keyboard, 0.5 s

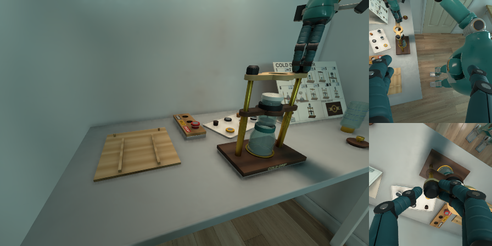R 309 22 419, 0 100 0, -67 0 -75, 28, tips 0 -23 145, 12 22 147, -12 22 147. L -125 -329 164, 69 72 -6, 9 -17 -98, 126, tips 0 75 145, 12 -74 147, -12 -74 147. Base. Head -9 24. Camera 1052, 0 41 91, 100 0 0

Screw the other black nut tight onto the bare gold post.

R> a1 f1 q47 x23 thumb 0 6 0 index 0 -7 -1 middle 0 -6 -1
